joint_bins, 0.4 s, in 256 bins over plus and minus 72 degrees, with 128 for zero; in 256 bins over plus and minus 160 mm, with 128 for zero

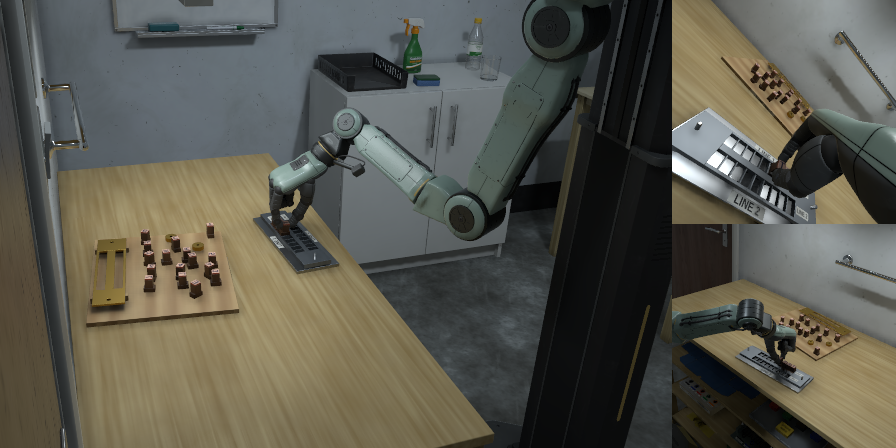R joints 56 12 101 34 -85 -60, 477 -368 49, 11 -13 -99, 99 12 10, 2, tips 20 42 148, 22 72 150, 8 54 76, -14 52 68. Torso joints 623. Base. Camera 796 1110 774, -26 -86 -43, -96 26 4

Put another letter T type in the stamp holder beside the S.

128 131 124 128 125 131 0 128 128 128 128 128 128 128 128 128 128 128 128 128 128 128 128
